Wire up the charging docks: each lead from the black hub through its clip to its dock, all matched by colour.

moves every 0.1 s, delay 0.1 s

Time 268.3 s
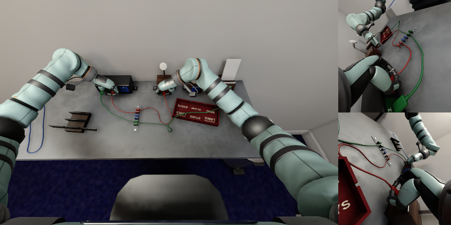C560 R495621347484597518401486491002t515526591i516545591m506538552e571594289 L436622346499600500400499505000t517468590i516457592m505463553e392578281 E500550

hold
Lt500488493m500500502
Ri502491494
R500499499500501498500t502511495 Lt500487492i503512491
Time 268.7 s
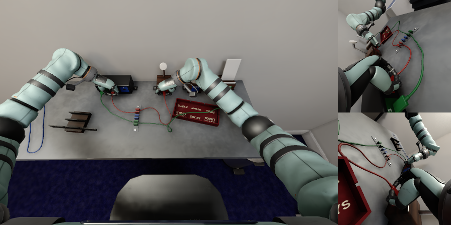C560 R495621347484597518401486491003t516526590i516545591m506538552e571594289 L436622346499600500400499505000t517468590i516457592m505463555e392578281 E500550

R500499500500503497500
R500498500500504495500t501511495i502491495 Lt500486491i503513490
R500498500499505494500
R500499500499505494500 Lt500485491i503514490
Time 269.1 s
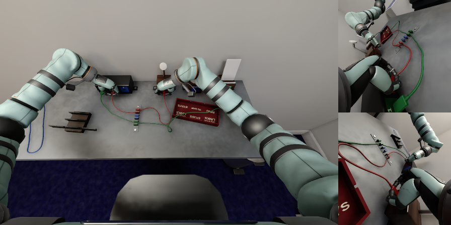C560 R495621347492598518400493497003t516526590i516546591m506538552e571593291 L436622346499600500400499505000t517468590i516457592m505463556e392578281 E500550

R500499500499504495500 Lt500486492i503513491
R501498499499503497500
Lt500489494i502511493
hold
